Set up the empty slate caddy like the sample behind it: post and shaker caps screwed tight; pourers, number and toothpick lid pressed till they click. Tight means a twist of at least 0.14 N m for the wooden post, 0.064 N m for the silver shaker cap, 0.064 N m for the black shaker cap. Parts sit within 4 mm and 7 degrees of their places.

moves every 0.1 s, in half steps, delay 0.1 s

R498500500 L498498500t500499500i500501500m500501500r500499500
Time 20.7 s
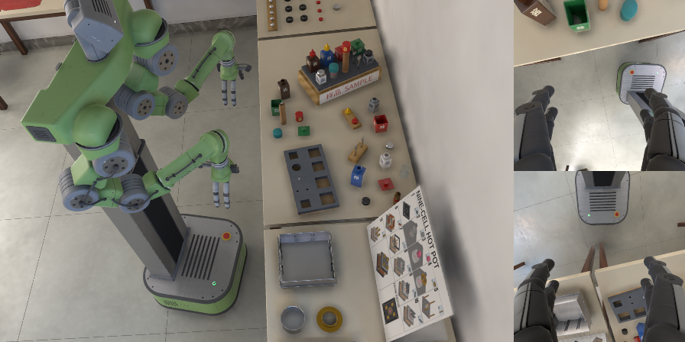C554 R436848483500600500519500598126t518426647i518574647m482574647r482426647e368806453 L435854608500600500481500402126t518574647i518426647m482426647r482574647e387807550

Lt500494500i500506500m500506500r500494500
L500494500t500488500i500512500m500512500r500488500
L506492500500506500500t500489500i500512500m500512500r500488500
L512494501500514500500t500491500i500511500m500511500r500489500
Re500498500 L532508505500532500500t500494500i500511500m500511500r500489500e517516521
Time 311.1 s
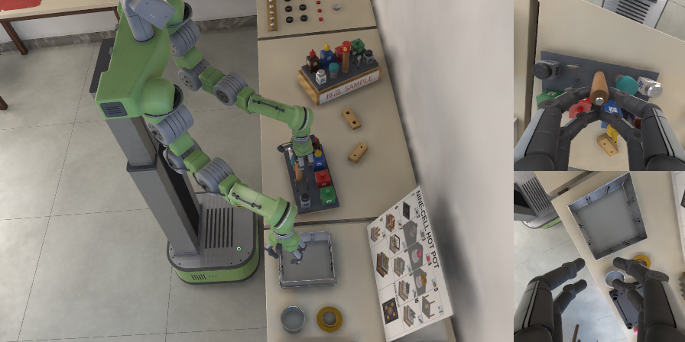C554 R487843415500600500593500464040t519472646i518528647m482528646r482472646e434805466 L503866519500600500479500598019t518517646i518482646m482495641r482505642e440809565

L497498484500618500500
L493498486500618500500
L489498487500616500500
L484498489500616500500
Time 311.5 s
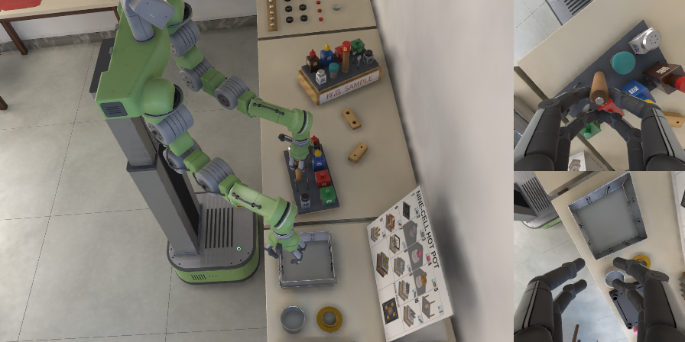C554 R487843415500600500593500464040t519472646i518528647m482528646r482472646e434805466 L502866515500600500561500579019t518517646i518482646m482495641r482505642e441812562

L482498493500618500500
L482498497500618500500
L480498499500618500500
L480498503500616500500
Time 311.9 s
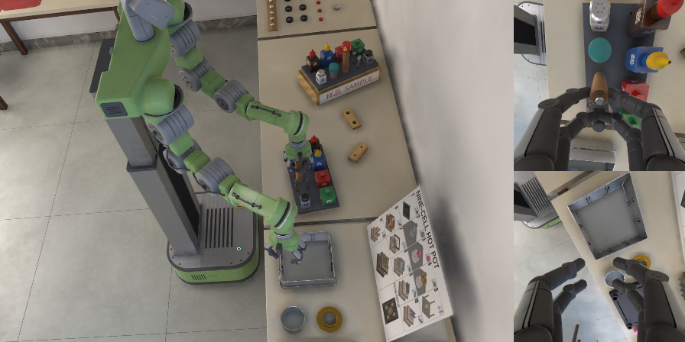C554 R487843415500600500593500464040t519472646i518528647m482528646r482472646e434805466 L499867514500600500600500505019t518517646i518482646m482495641r482505642e440816562

L482498507500612500500
L486498507500590500500
L490498508500566500500
L494498508500546500500
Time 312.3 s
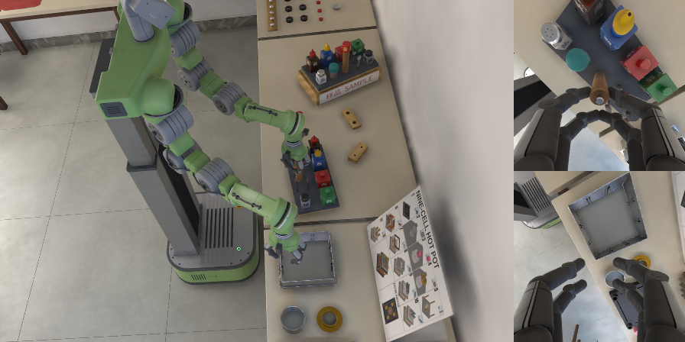C554 R487843415500600500593500464040t519472646i518528647m482528646r482472646e434805466 L496867515500600500578500437019t519517646i518483646m482495641r482505642e438820563

L492498504500532500500
L492496502500518500500
hold
hold
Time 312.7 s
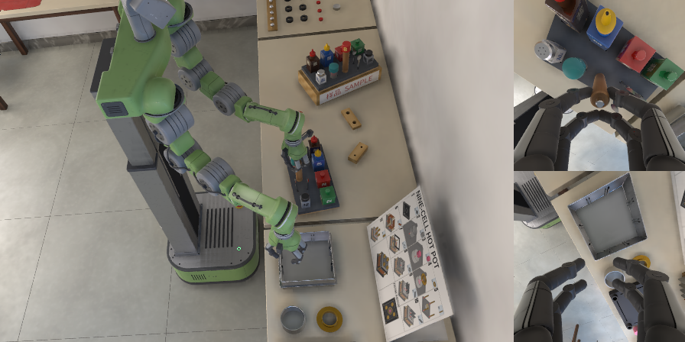C554 R487844415500600500593500464040t519472646i518528647m482528646r482472646e434805466 L496867516500600500564500423017t519517646i518484646m482495641r482505642e437821563

L492498496500500500500
hold
hold
hold
hold
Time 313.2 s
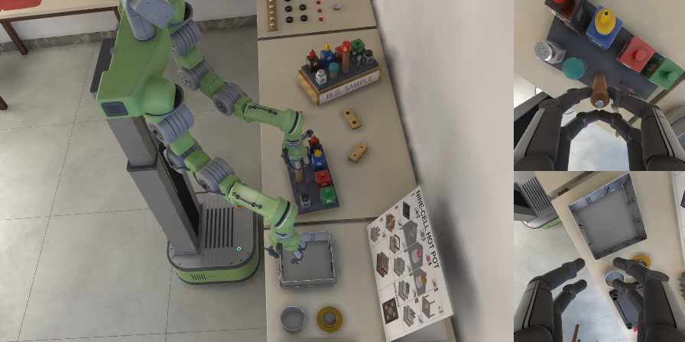C554 R487843415500600500593500464040t519472646i518528647m482528646r482472646e433805466 L496867516500600501563500423017t520517646i518484646m482495641r482505642e437821563

Lt499471485i501539476r500473482
Li501539476
Li501539476
Li502539476
L496498502500500500500i502539476
Lt498471485i502539476
Li502539476
Li502539476
Lt499475488i502534481m500523486r500476486
Lt500489496i501515494m500510495r500489495
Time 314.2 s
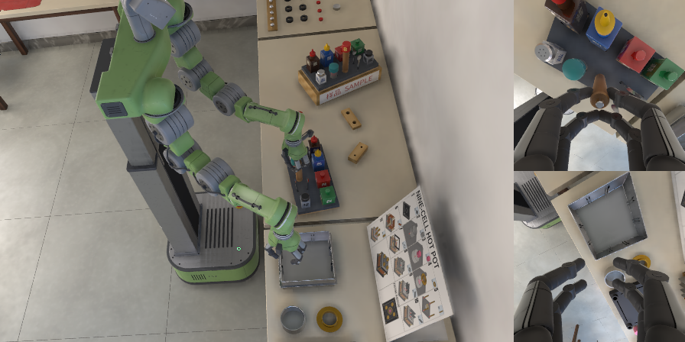C554 R487843415500600500593500464040t519472646i518528647m482528646r482472646e433805466 L496867516500600501563501422017t519516646i518484646m482495641r482505642e437821563

Lt501500500i500500501m500499500r500501500
Lt500501500i500499500m500498500r500502500
Lt500501500i500498500m500498500r500503500
Lt500501499i500498499m500498499
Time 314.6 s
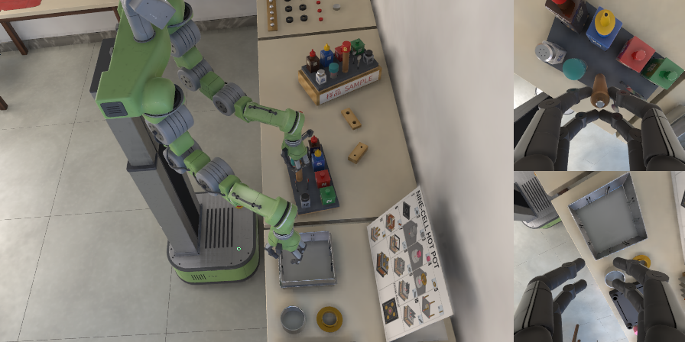C554 R487843415500600500593500464040t519472646i518528647m482528646r482472646e433805466 L496866516500600501563501422022t519519647i518482646m482493642r482507642e437821563

Lt500503499i500496499m500495500r500505500
Lt499507500i500493500m500487503r500513503
Lt499507500m500486504r500514503
Lt499503501i500497501m500488504r500512503
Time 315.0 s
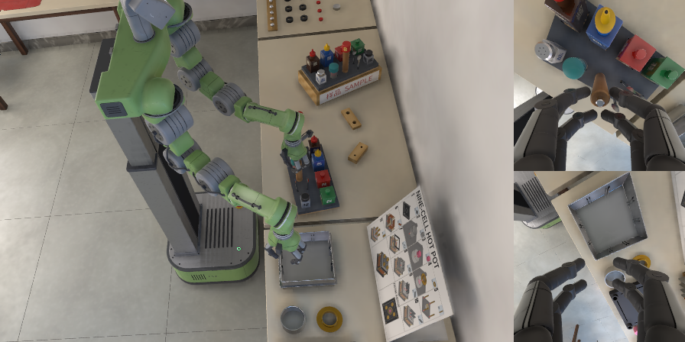C554 R487843415500600500593500464040t519472646i518528647m482528646r482472646e434805466 L496867516500600501563501422029t519523646i518478646m482488642r482512643e437821563

Lt500499501
Lt500498500r500503501
Lt500499500r500502501
Lm500499500
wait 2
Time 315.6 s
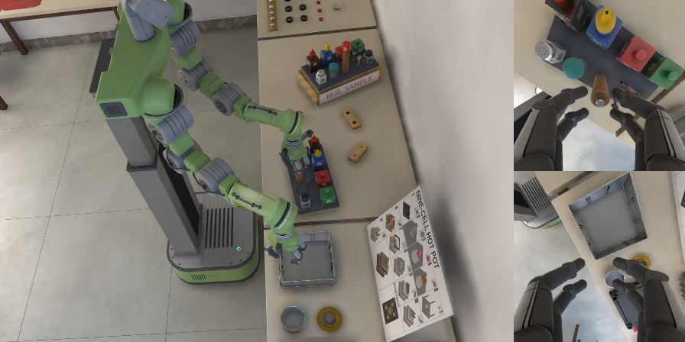C554 R487843415500600500593500464040t519472646i518528647m482528646r482472646e434805466 L496867516500600501563501423034t518525647i518475647m482476646r482525647e437821563

L496498500
L496498498498498500500
L496498498
L496498500500496500500
L500498500500476500500
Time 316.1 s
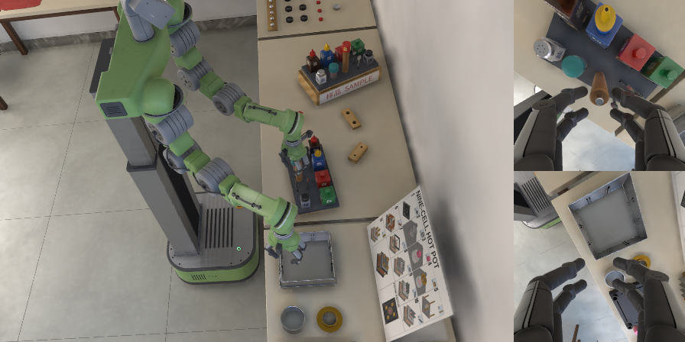C554 R487843415500600500593500464040t519472646i518528647m482528646r482472646e434805466 L495867515500600500565500424034t518525647i518475647m482475646r482525647e437821563

L504498498500452500500
L504498498500460500500
L500498498500482500500
hold
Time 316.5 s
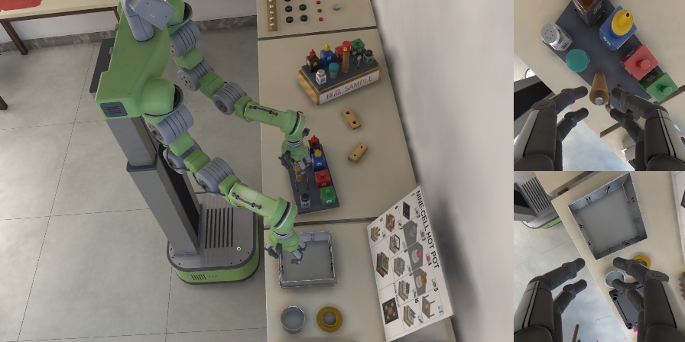C554 R487843415500600500593500464040t519472646i518528647m482528646r482472646e434805466 L496866514500600500581500441034t518525647i518475647m482475646r482525647e438819563

hold
Lt500498500i500502500m500501500r500498500
Lt500493500i500507500m500507500r500493500
L498500500t500488500i500512500m500511500r500488500
Lt500489500i500511500m500511500r500489500
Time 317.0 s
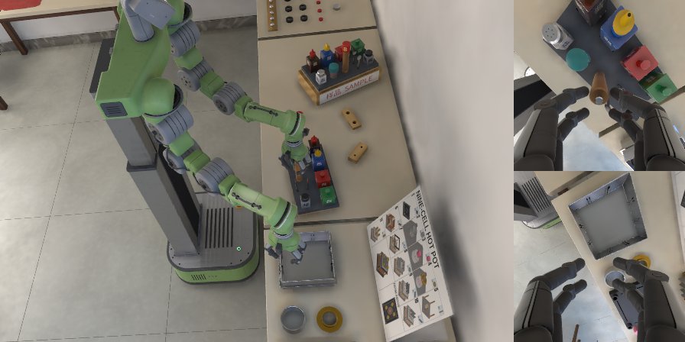C554 R487843415500600500593500464040t519472646i518528647m482528646r482472646e434805466 L496866514500600500581500442026t518521647i518479647m482479646r482521647e438819562

Lt500493497i500512495m500510496r500489496
L496500502t500484491i500528486m500522489r500478488
Lt500473484i500541474m500532479r500468478
L498498502498504498500m500526483
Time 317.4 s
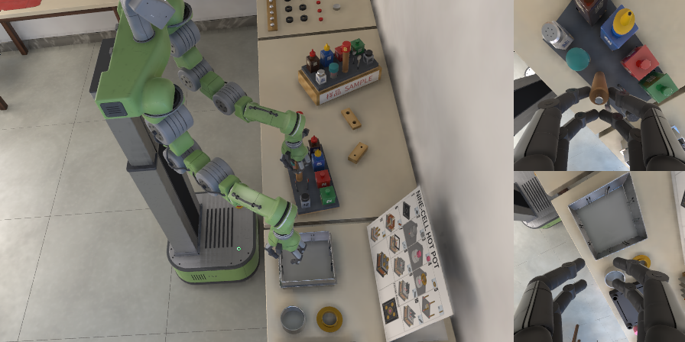C554 R487843415500600500593500464040t519472646i518528647m482528646r482472646e434805466 L496867514500600501581501442020t518518646i518482646m482494642r482505642e438819562

L496496504500518498500t500470484i500542475m500526483r500474483
L494496506500532500500m500526484r500474484
L494496506500536500500
L496496506500530500500
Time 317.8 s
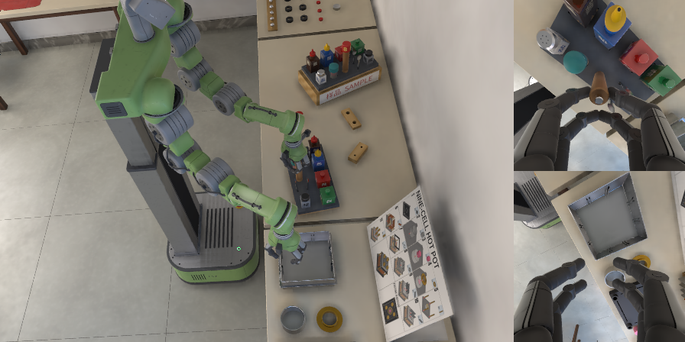C554 R487843415500600500593500464040t519472646i518528647m482528646r482472646e434805466 L496867514500600500572500430019t519517646i518482646m482495641r482505641e437820563

L496496504500518500500
hold
hold
hold
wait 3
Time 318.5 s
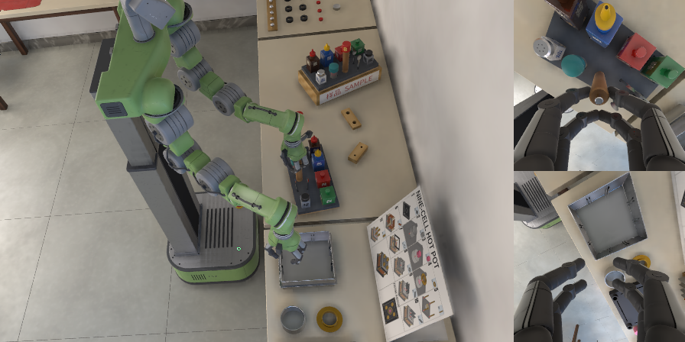C554 R487843415500600500593500464040t519472646i518528647m482528646r482472646e434805466 L495867515500600500564500423019t520517646i518482646m482495641r482505641e437821563

L498494502
hold
Li501542475
Lt498471485i501542475
Li502542475
Lt499477489i501533483m500520488r500480488
Lt500492497i501512496m500507497r500493497
Lt500501500i500499500m500499500r500501500
Lt500501500
Lt500502500i500499500m500499500r500501500
Lt500502500i500499500m500499500r500501500
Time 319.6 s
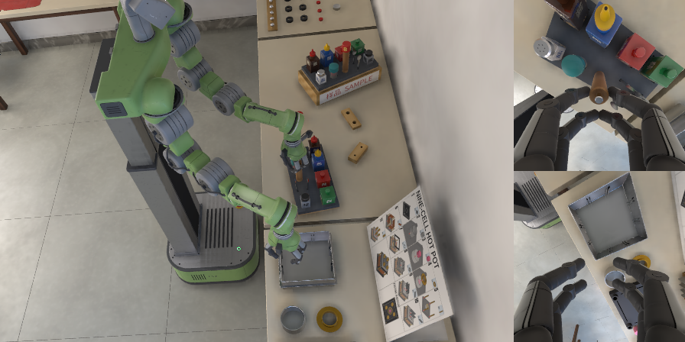C554 R487843415500600500593500464040t519472646i518528647m482528646r482472646e434805466 L495866515500600500564500423023t520519646i518479647m482493642r482507642e437820563

Lt500506500i500495500m500492501r500508501
Li500494500m500487503r500513503
Lt499503500i500496499m500487503r500514503
Lt499501500i500499500m500490503r500511503
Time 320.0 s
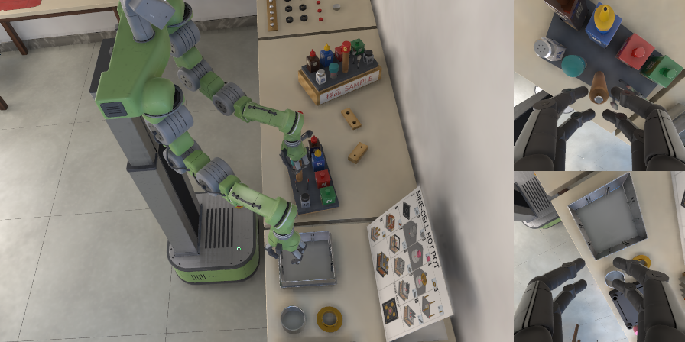C554 R487843415500600500593500464040t519472646i518528647m482528646r482472646e434805466 L495866515500600500564500423034t520524646i518475647m482484644r482515644e437820563

Lm500494502
Lm500496501r500504501
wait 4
L498500502
hold
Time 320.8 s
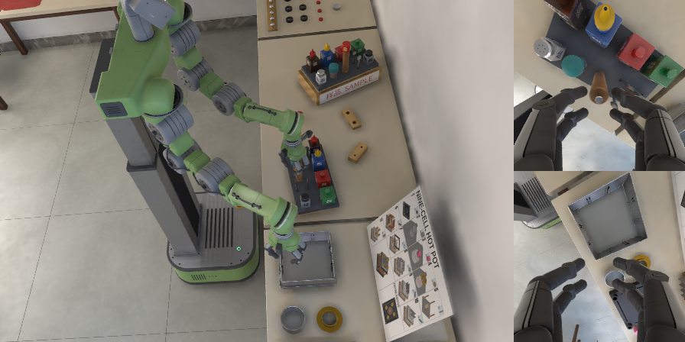C554 R487843415500600500593500464040t519472646i518528647m482528646r482472646e434805466 L495866515500600500564500423034t519525646i518475647m482475646r482524646e437820563

hold
hold
L498484502t500506500i500494499m500494500r500507500
L500468504500498500500t500507500i500493499m500493500
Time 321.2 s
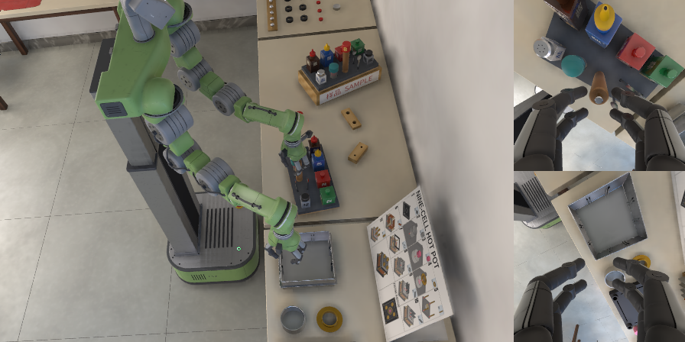C554 R487843415500600500593500464040t519472646i518528647m482528646r482472646e434805466 L495866515500600500564500423035t519525646i518474647m482475646r482525646e437821563

L500462510500496500500i500494500
L499464522500490500500
L502464546500478500500
L505466572500466500500
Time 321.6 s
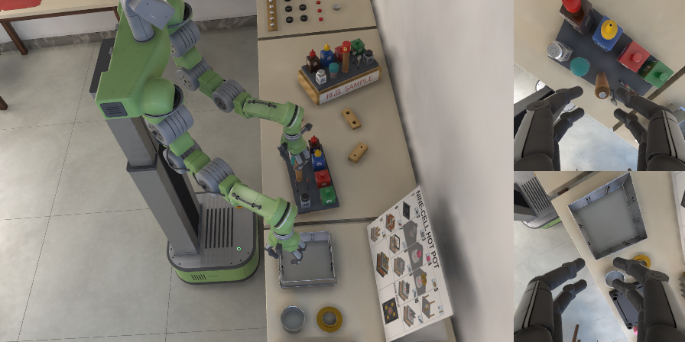C554 R487844415500600500593500464040t519472646i518528647m482528646r482472646e434805466 L496858520500600500570500429048t519532646i518468647m482469646r482531646e437816565

L506486590500456500500
L505510600500452500500
L505524604502450500500
L505532604502450502500
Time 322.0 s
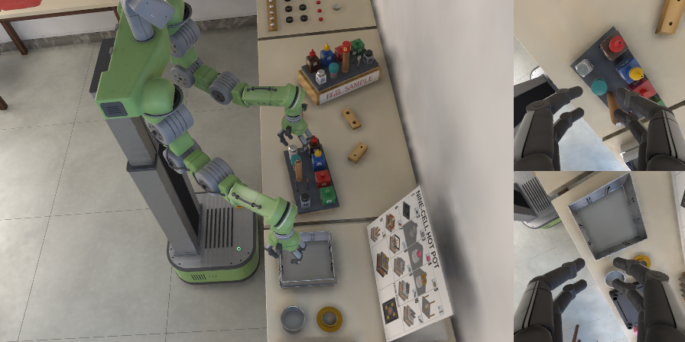C554 R487843415500600500593500464040t519472646i518528647m482528646r482472646e434805466 L498858540500600500590500457048t519532646i518468647m482468646r482531646e433817576

L507538604500448502500
L507538606500448500500
L507540604502450498500
L507542602502450500500
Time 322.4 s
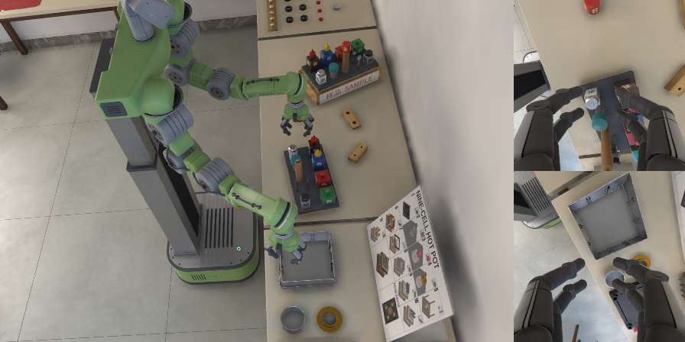C554 R487843415500600500593500464040t519472646i518528647m482528646r482472646e434805465 L500865559500600500599500489048t519532646i518468647m482468646r482531646e429821583

L505546602502450500500
L505544602500450498500
L505546602500452498500
L507542598502452500500
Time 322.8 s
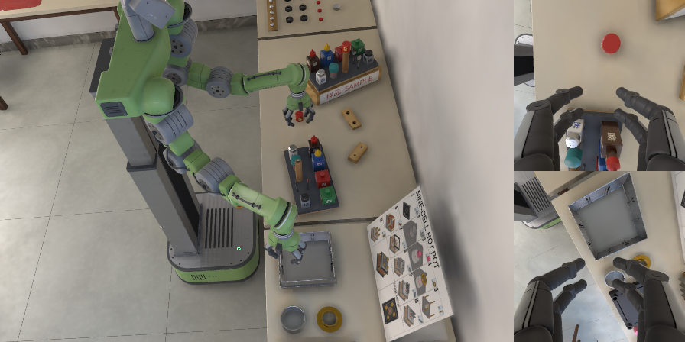C554 R487843415500600500593500464040t519472646i518528647m482528646r482472646e434805465 L502875581500600499597500526048t519532646i518468647m482468646r482531646e426825590

L506538584502458500500
L503530564502470498500
L500520538502482498500
L499510516
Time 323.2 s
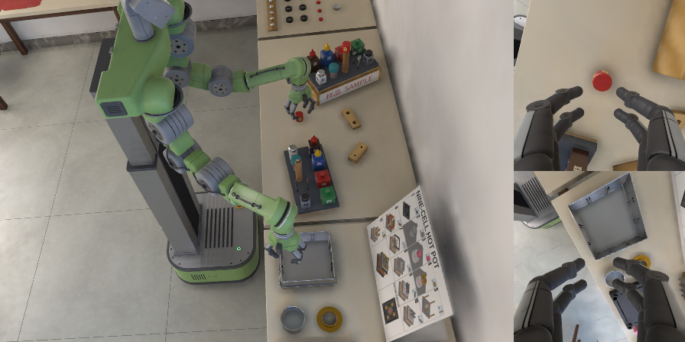C554 R487843415500600500593500464040t519472646i518528647m482528646r482472646e434805465 L503883597500600500586500551048t519532646i518468647m482468646r482531646e426828595

L500508504
L498510500500500500500
L498508500
L498506500
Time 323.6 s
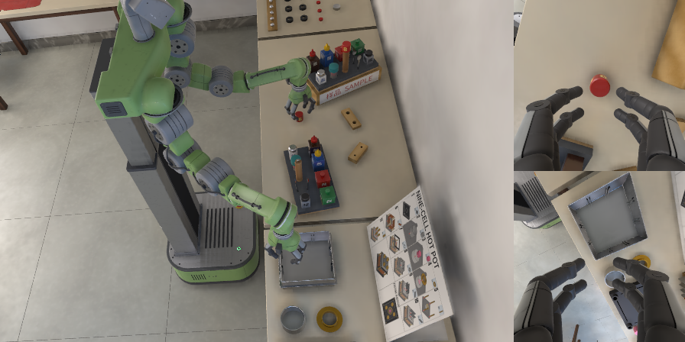C554 R487843415500600500593500464040t519472646i518528647m482528646r482472646e434805465 L503885598500600500585500553048t519532646i518468647m482468646r482531646e426829595

hold
L498500502
hold
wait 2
L500514500
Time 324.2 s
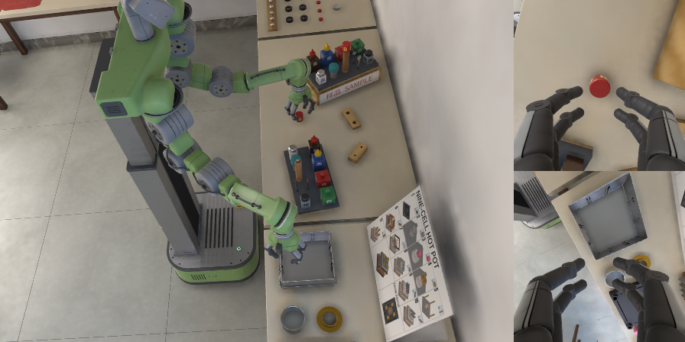C554 R487843415500600500593500464040t519472646i518528647m482528646r482472646e434805465 L503886598500600500585500553048t519532646i518468647m482468646r482531646e426830595

L500530498498502500500
L500534500
L498530502500500498500
L498522502
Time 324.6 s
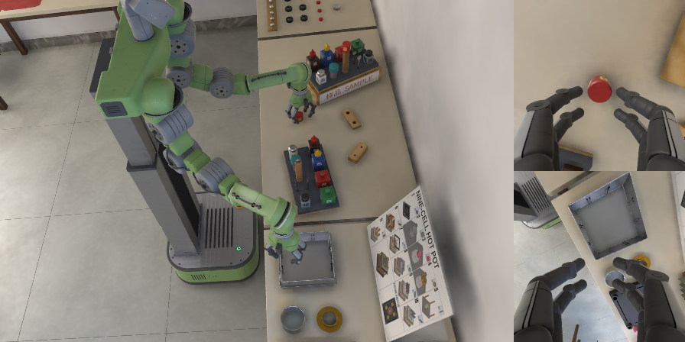C554 R487843415500600500593500464040t519472646i518528647m482528646r482472646e434805465 L504892598500600500585500552048t519532646i518468647m482468646r482531646e427831595

L498516500
L498508500
hold
hold
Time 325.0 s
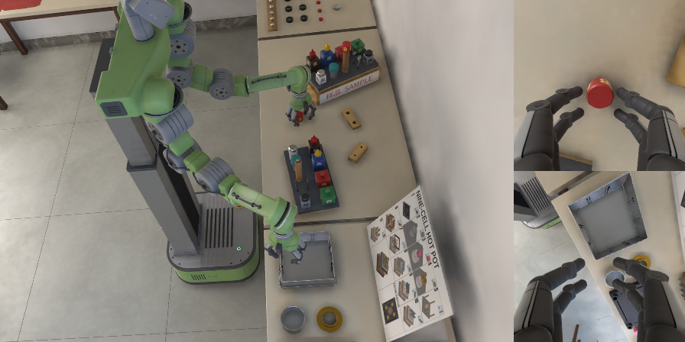C554 R487843415500600500593500464040t519472646i518528647m482528646r482472646e434805465 L504895598500600500585500552048t519532646i518468647m482468646r482531646e426833595

Lt500498500i500503500m500502500r500498500
Lt500492500i500508500m500508500r500492500
Lt500489500i500512500m500512500r500489500
Lt500489500i500512500m500512500r500489500
Lt500499500i500502500m500501500r500499500
Lt500496498i500508497m500504498r500496498
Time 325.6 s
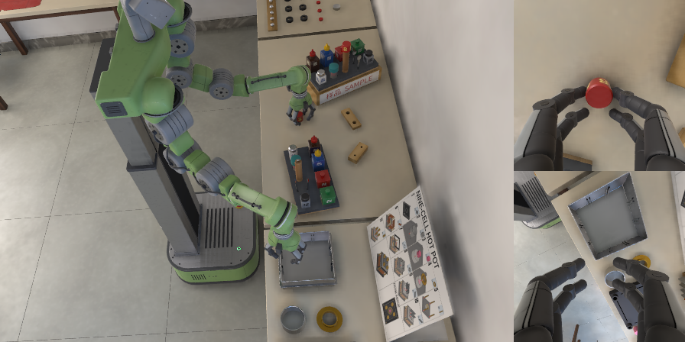C554 R487843415500600500593500464040t519472646i518528647m482528646r482472646e434805465 L504895598501600500585500552032t519523647i518475647m482478646r482522646e426833595

Lt500492496i500514494m500509496r500491496
Lt500489496i500516494m500513495r500487495
L498498502m500509497r500491497
L498496502t500487496i500516495m500506498r500494498
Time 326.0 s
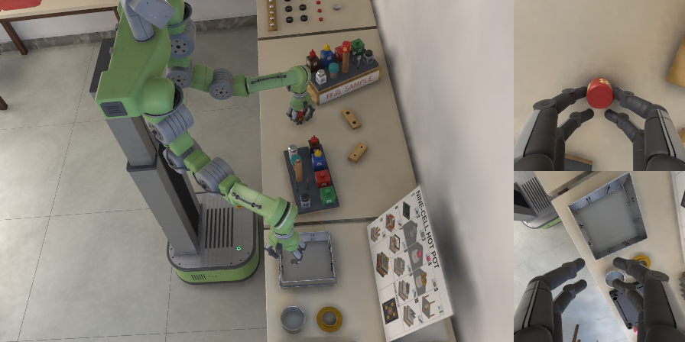C554 R487843415500600500593500464040t519472646i518528647m482528646r482472646e434805465 L504895598500600500585500552031t519524646i518477646m482489642r482512642e426833595

L498490498r500497500
L499478488500498500500
L497466474500494500500
L498454448500486500500
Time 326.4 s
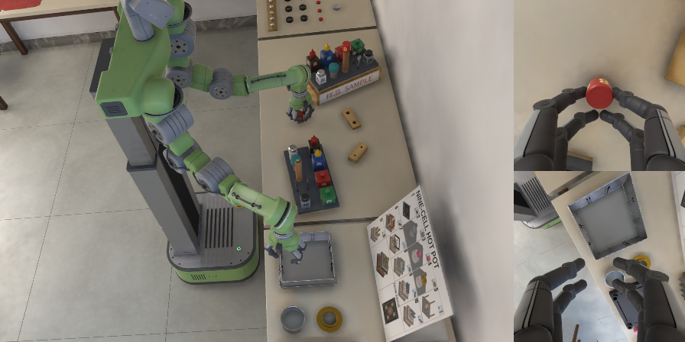C554 R487843415500600500593500464040t519472646i518528647m482528646r482472646e434805465 L504892597501600500585500553031t519523646i518477646m482492641r482508642e426832595

L498446424500480500500
L498442412500476502500
L498442410498476502500
L500440408498476500500
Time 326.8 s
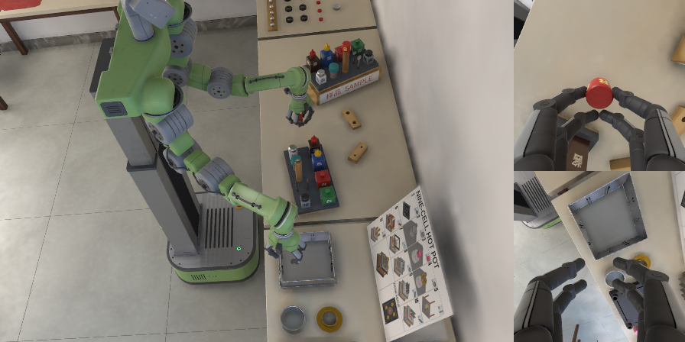C554 R487843415500600500593500464040t519472646i518528647m482528646r482472646e434805465 L503880579500600500576499565030t519523646i518477646m482492641r482508642e427825590

L498442410498478500500
L498442410500478500500
L498442410500476502500
L498442410498476502500
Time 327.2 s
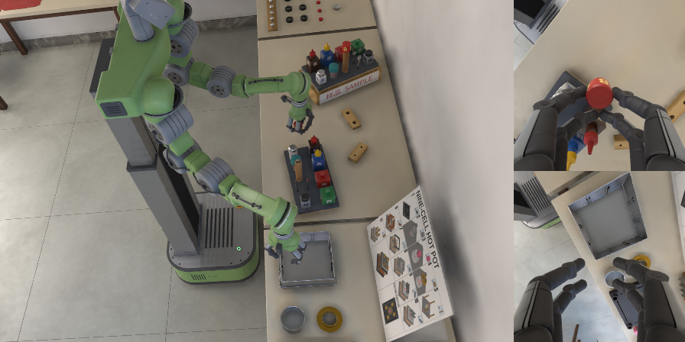C554 R487843415500600500593500464040t519472646i518528647m482528646r482472646e434805465 L503869562501600501565499576030t519523646i518477646m482492641r482508642e430819585

L498444410498476500500
L498450406498476500500
L498456404498476500500
L499464400498474500500
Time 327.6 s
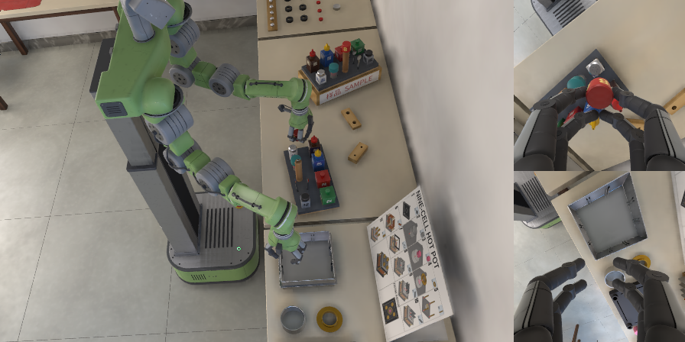C554 R487843415500600500593500464040t519472646i518528647m482528646r482472646e434805466 L503858542500600501551499586030t519523646i518477646m482492641r482508642e435809576

L499470402498474500500
L498476418498478500500
L497484440500484500500
L497494468
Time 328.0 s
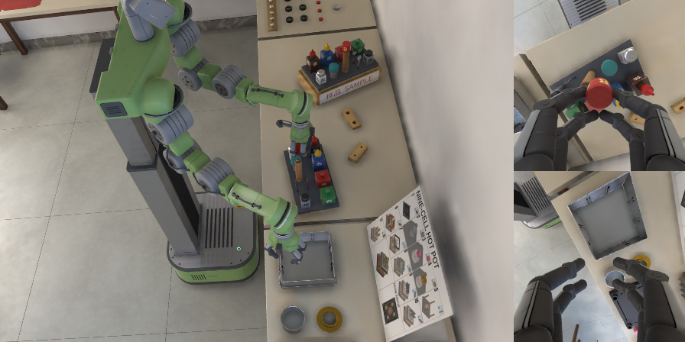C554 R487843415500600500593500464040t519472646i518528647m482528646r482472646e434805466 L503851521500600500534500594030t519523646i518477646m482492641r482508642e441801565

L498500490498496498500
L498506502
L498510504
L498512502
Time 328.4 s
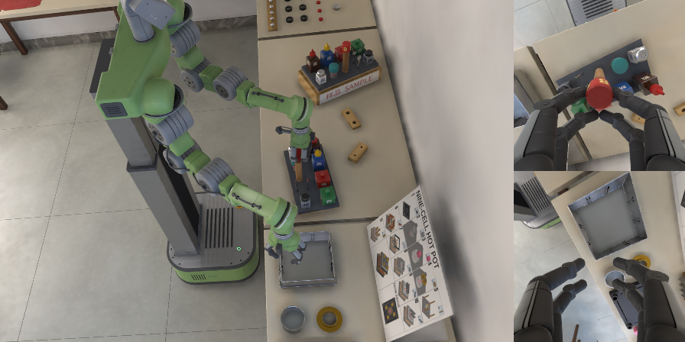C554 R487843415500600500593500464040t519472646i518528647m482528646r482472646e434805466 L503852516500600500530499595030t519523646i518477646m482492641r482508642e441800563

L498510502
L498506502
hold
hold
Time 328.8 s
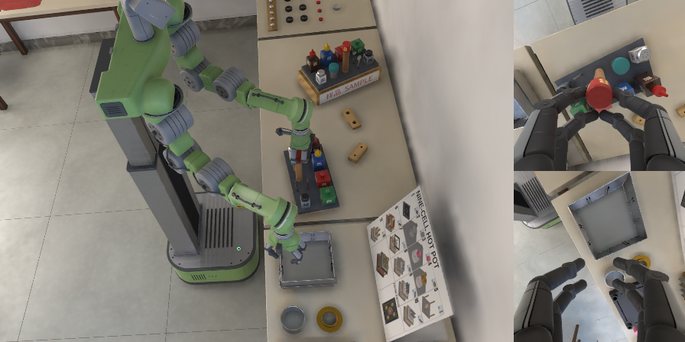C554 R487843415500600500593500464040t519472646i518528647m482528646r482472646e434805466 L503854516500600500530500595030t519523646i518477646m482492641r482508642e441801563

hold
hold
L498500502
hold
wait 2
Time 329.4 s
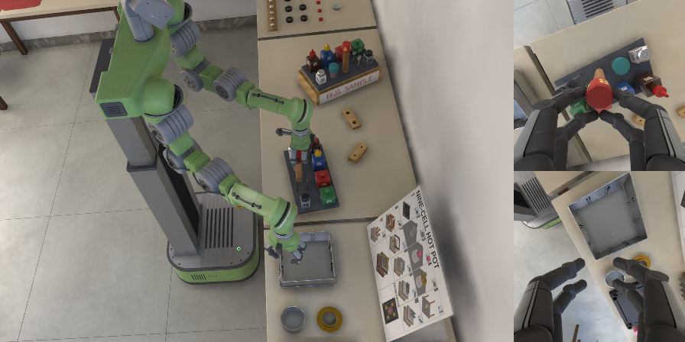C554 R487843415500600500593500464040t519472646i518528647m482528646r482472646e434805466 L503854516500600500530500595030t519523646i518477646m482492641r482508642e441801563

L496498502
L494500504500500498500
L494504504500500496500
L496508502
L496508502
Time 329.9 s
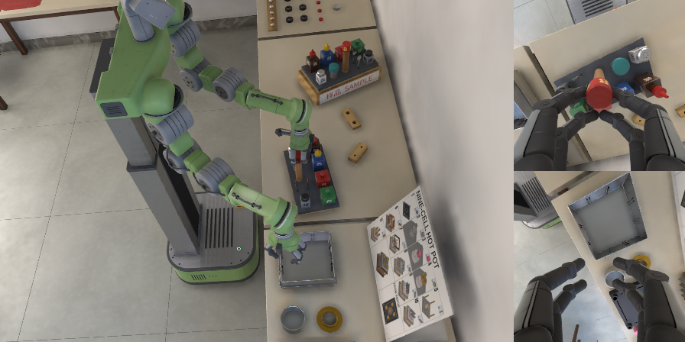C554 R487843415500600500593500464040t519472646i518528647m482528646r482472646e434805466 L503855517502600500530499595030t519523646i518477646m482492641r482508642e440802563

L498510502
L498510502
L498510502
L496510502
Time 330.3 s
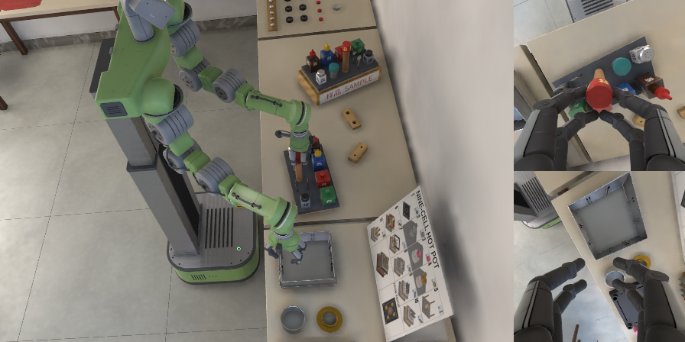C554 R487843415500600500593500464040t519472646i518528647m482528646r482472646e434805466 L503857517502600500530499595030t519523646i518477646m482492641r482508642e440804563

L496506502
hold
hold
hold
L498502502500500502500
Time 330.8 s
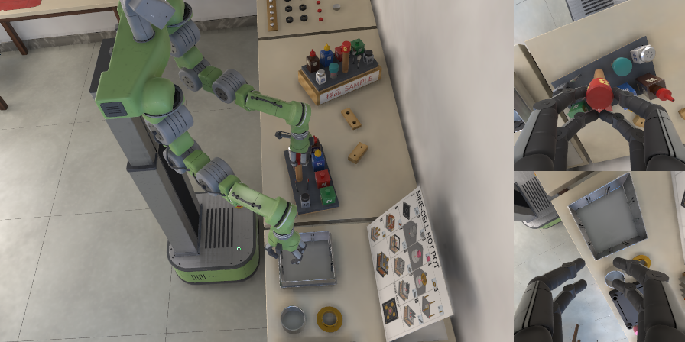C554 R487843415500600500593500464040t519472646i518528647m482528646r482472646e434805466 L503858517502600500530499595030t519523646i518477646m482492641r482508642e440804563

L498502502502500504500
L498504502502500504500
L498506502
L496504502500500502500
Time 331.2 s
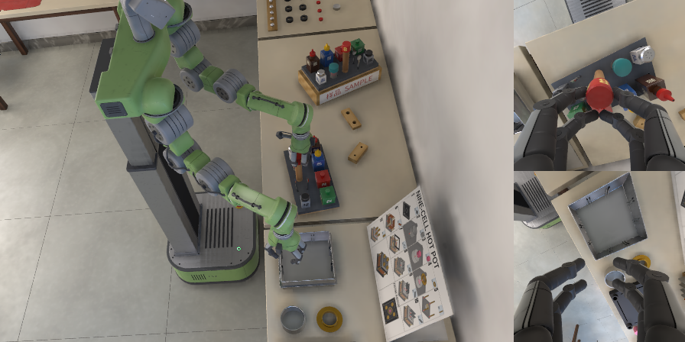C554 R487843415500600500593500464040t519472646i518528647m482528646r482472646e434805466 L503858516500600501530499595030t519523646i518477646m482492641r482508642e441803562

hold
hold
L496508502
L496512502t500476490i500532486m500515492r500485492
L496516502t500462479i500549469m500532477r500468476
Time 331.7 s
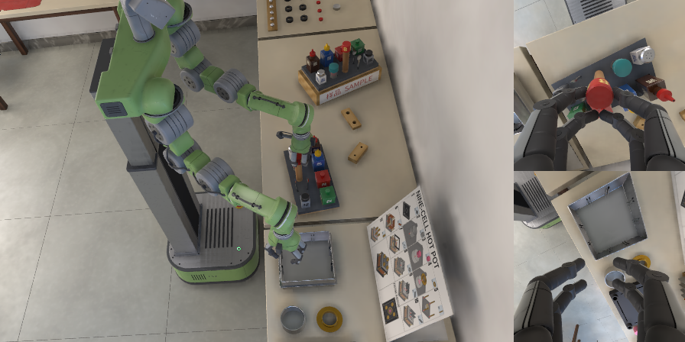C554 R487843415500600500593500464040t519472646i518528647m482528646r482472646e434805466 L503858516499600501530499595030t519523646i518477646m482492641r482508642e442803562

L496518502t500456471i500556456m500538467r500462466
L496522502m500537468r500463467
L496524502t500456471i500557456m500537468r500462467
L496528502i500557456r500462468
